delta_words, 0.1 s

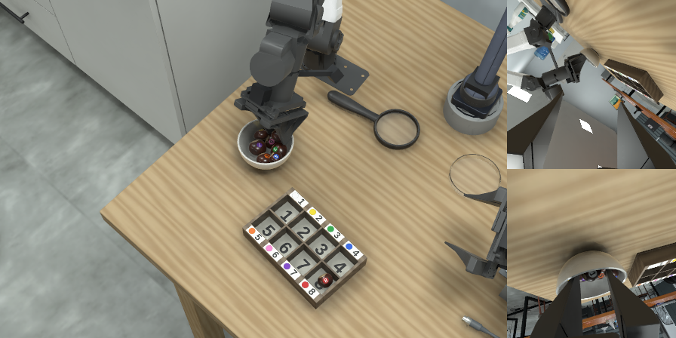R -1 1051 694, -27 86 -43, 69 -14 -71, 35. L 275 976 475, -79 27 55, -39 48 -79, 75. Camera 1093, -4 86 51, 100 4 0

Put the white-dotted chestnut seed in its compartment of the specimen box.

R right 0 tipaway 0 close 3 L right 0
